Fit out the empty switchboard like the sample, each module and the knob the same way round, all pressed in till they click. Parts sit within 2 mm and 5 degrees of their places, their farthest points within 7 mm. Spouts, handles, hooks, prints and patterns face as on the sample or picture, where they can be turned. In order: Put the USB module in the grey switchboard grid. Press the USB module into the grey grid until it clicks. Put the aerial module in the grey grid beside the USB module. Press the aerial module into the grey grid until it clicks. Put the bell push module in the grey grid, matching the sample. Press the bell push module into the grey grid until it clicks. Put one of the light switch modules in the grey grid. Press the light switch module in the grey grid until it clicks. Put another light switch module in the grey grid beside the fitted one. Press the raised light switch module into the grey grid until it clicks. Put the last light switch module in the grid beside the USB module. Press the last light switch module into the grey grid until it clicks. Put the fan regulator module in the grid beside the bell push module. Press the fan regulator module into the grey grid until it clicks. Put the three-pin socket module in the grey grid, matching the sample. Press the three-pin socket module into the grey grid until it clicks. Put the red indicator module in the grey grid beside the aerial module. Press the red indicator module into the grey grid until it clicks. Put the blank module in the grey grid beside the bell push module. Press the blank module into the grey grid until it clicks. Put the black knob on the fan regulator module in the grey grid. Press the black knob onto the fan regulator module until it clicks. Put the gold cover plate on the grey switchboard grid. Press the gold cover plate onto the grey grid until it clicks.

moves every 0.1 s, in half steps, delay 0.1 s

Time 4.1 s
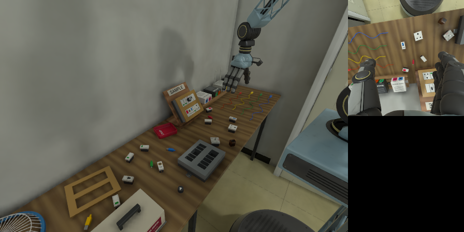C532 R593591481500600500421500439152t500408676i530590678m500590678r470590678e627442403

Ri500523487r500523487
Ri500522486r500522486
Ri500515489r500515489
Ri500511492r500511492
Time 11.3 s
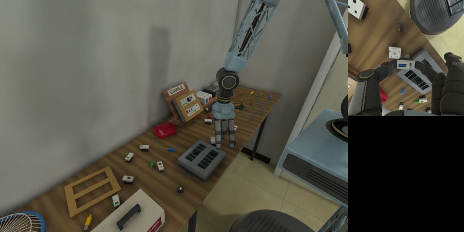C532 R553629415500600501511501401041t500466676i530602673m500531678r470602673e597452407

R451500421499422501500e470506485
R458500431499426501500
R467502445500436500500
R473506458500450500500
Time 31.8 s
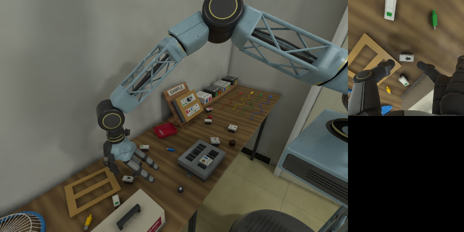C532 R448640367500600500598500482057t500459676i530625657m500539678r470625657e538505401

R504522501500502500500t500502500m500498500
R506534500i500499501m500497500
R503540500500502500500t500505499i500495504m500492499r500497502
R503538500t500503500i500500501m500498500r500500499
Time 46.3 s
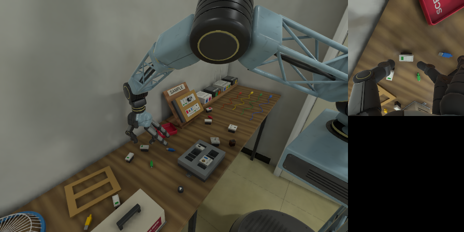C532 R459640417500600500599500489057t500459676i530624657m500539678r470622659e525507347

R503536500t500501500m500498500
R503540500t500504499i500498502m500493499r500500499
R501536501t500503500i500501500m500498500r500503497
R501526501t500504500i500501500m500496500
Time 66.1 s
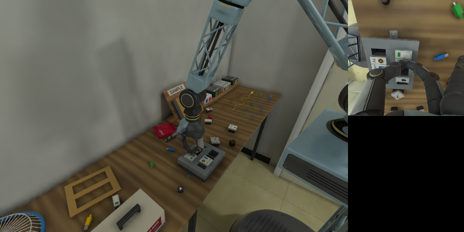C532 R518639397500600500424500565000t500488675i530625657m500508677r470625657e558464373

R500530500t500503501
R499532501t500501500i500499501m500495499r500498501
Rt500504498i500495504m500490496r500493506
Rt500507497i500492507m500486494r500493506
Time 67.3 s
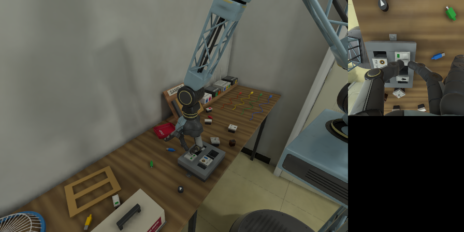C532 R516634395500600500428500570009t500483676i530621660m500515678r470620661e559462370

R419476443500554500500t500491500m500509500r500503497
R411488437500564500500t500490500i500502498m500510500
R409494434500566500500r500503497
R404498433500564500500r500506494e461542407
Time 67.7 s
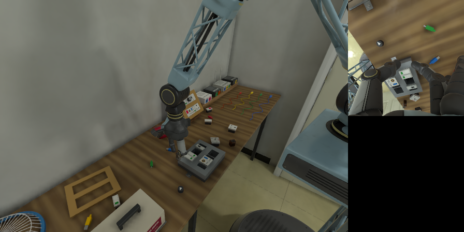C532 R499629383500600500463500593029t500473676i530625657m500525678r470618663e556463354

R404500433501560501500e461548407
R403502431501560501500e465550415
R404500433501562501500
R404502433500564500500
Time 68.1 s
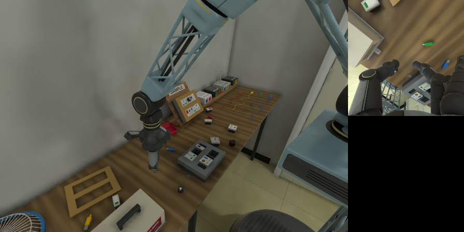C532 R478629368500600500507500600034t500470676i530624657m500527678r470619662e548473334

R403500431500562500500
R406502434501562501500
R419502443500560503500
R433504451500556503500
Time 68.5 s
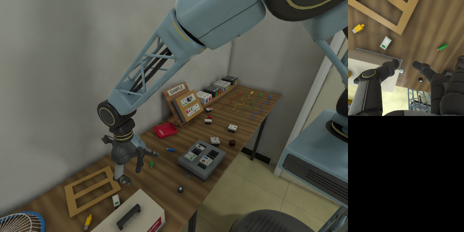C532 R458629354501600500551499586034t500470676i530624657m500527678r470619662e541486319

R443510461500540503500
R452520466500524500500
R461536474499510501500
R470546480e478548491
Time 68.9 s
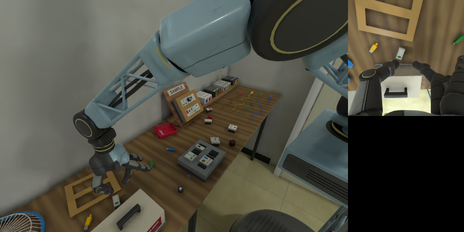C532 R447632345501600500572499570034t500470676i530624657m500527678r470619662e537497312

R481540488e484538491
R491528492e490524496
R496512499e496508502
Re499502501
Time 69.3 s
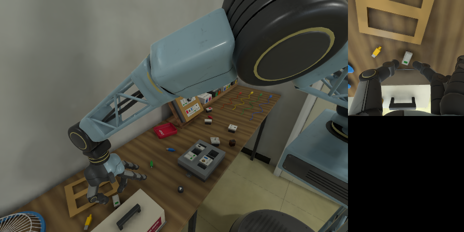C532 R443640342500600500572500570034t500470676i530624657m500527678r470619662e533505311

hold
hold
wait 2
R502510504500502500500
R502522510t500503500m500498500
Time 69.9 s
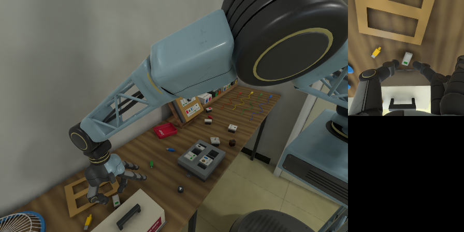C532 R443640343500600500572500570034t500470676i530624657m500527678r470619662e533505311

R500534511t500504499i500499501m500495499r500505495
R497538509500502500500t500502500i500500499m500498500r500506495
R499536504t500504500m500496500
R501530501t500505500i500501499m500495500
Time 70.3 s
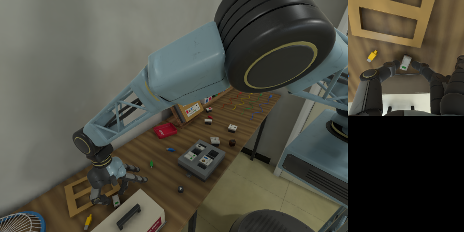C532 R443646344500600500573500569028t500473676i530624658m500524678r470620662e531509312

R501514501t500505500m500495500
R501504501t500504499i500500501m500495499r500500499
Rt500506498i500495504m500491497r500497503
Rt500509496i500493506m500485494r500493506
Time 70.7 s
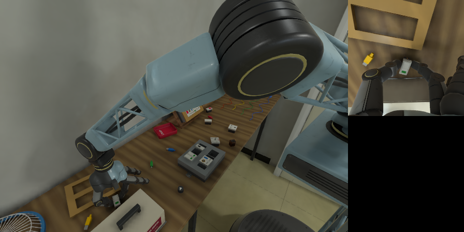C532 R443650345500600500573500568021t500477676i530625656m500521678r470624658e530512313

R500498500i500493506m500486495r500492506
R500488500t500509497i500492506m500486495r500492506
R501476501500498500500i500492506r500492506
R507460507500490500500i500492506r500492505
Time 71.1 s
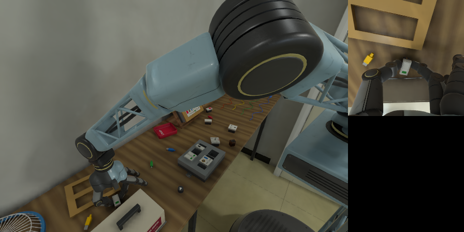C532 R443650345500600500573500568018t500478675i530617664m500520678r470615665e530511313

R515452514500476500500i500492505r500492505
R522456520500452500500i500492505r500492505
R528468526500428500500i500492504r500492505
R534478531500418500500i500492504r500492504
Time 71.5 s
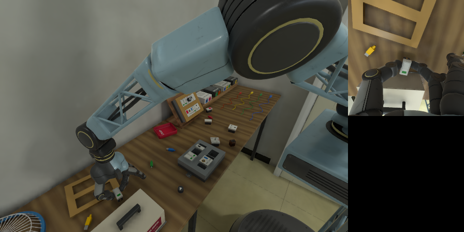C532 R445641347500600500559500581018t500478675i530606671m500519678r470606671e533503316

R539482537499416499500
R541486535499416499500i500493503r500496502
R539492537500414500500r500496502e512460549
R541496535500414500500e513464550
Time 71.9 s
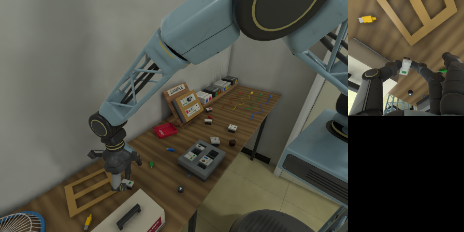C532 R453637354500600500501500600018t500478675i530598675m500519678r470598675e536492327

R544498538501416499500
R543500542499416499500
R542500540499416499500
R542500540499416499500
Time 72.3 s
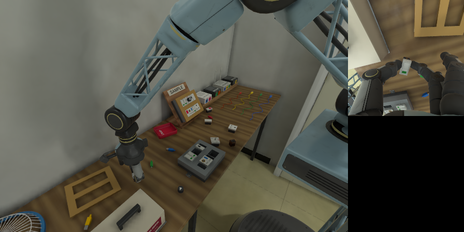C532 R462637362500600500442500582018t500478675i530595676m500519678r470595677e539484339

R541498535500416500500
R539498537500416500500
R539500537499416499500
R535502533499416499500
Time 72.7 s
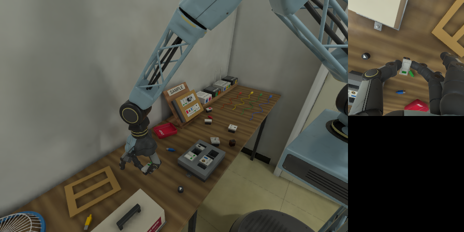C532 R470637370500600500405500533018t500478675i530595676m500519678r470595677e542478353

R529504530500418500500
R529510527500432500500
R529518527499452499500
R529536527499474499500
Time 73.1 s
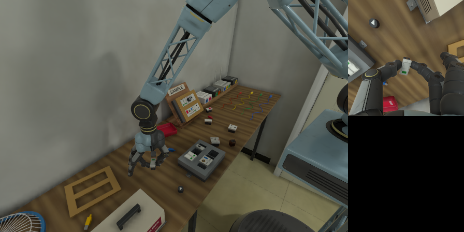C532 R477638377500600500403500476018t500478675i530595676m500519678r470595677e545476366

R525548523
R519546515
R510530510
R506514505
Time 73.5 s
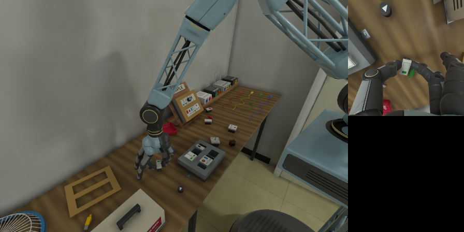C532 R482646381500600499407500464018t500478675i530595676m500519678r470595677e544480372

R501504501
R500500500501500501500
hold
hold
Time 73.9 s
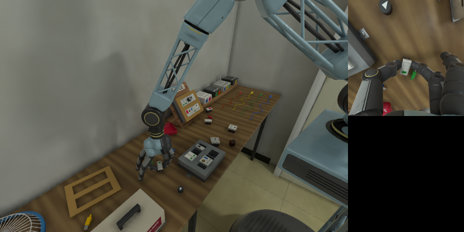C532 R482649382500600500406500465018t500478675i530595676m500519678r470595677e543481373

R500502500
R500506500
R500508500
R500508500
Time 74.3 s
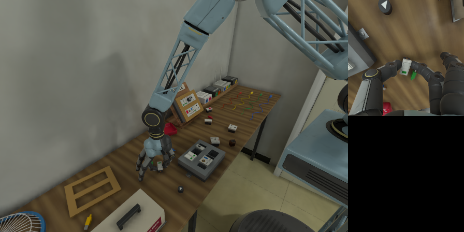C532 R482649382500600500406500465018t500478675i530595676m500519678r470595677e542481372

hold
hold
hold
Rt500504499m500493498
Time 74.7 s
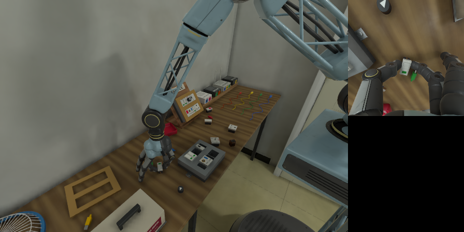C532 R482650382500600500406500465018t500478675i530595676m500519678r470595677e542482373

Rt500501500m500499500
Rt500499500m500501500
hold
Rt500499500m500500499
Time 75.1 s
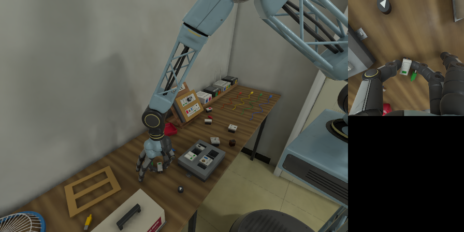C532 R482650382500600500406500465021t500477676i530595676m500521678r470595677e542482373

Rt500499500m500501500
Rt500496500m500504500
hold
Ri500509496m500503500r500509496
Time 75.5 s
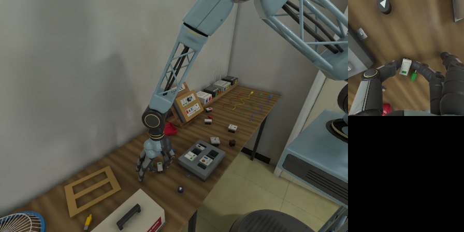C532 R482650382500600500406500465026t500474676i530595676m500524678r470595677e542482372

Rt500498500i500519490m500502500r500517491
R501494501t500498500i500520488m500502500r500517490
R501484501t500498500i500516489r500514491
R500472500500494500500i500512491r500512491
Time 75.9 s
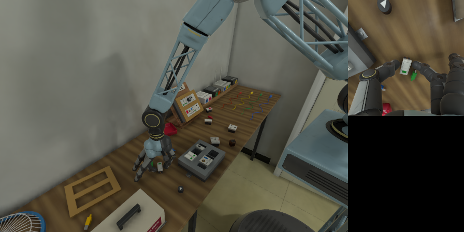C532 R483650382500600500406500465031t500472676i530613666m500526678r470611668e542482373

R500464500500484500500i500508493m500501500r500510491
R500468503500466500500t500496500i500505496m500504500r500507493e517480511
R500480503500442500500t500493500i500502498m500507500r500505496e515488525
R500488506499426499500t500490500i500504496m500509500e514496538
